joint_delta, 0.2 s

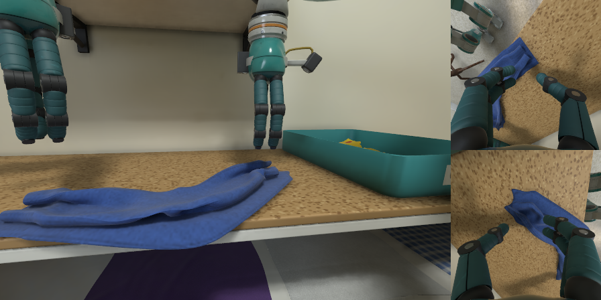R joints 123 64 -77 105 100 -90 -100, 511 -128 855, 2 0 -100, -98 19 -2, 56, tips 0 -37 145, 12 36 146, -12 36 147. L joints 119 72 -67 120 106 -95 -66, 433 159 879, -3 0 -100, 79 61 -2, 34, tips 0 26 145, 12 -25 146, -12 -25 147. Torso joints 320. Base. Camera 179 -14 896, 97 -14 -19, -15 -99 0

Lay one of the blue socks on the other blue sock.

R502502500502503496589501t500501500i500500500m500500500 L508507501508499499572501t500500500i500500500m500500500 B500500500
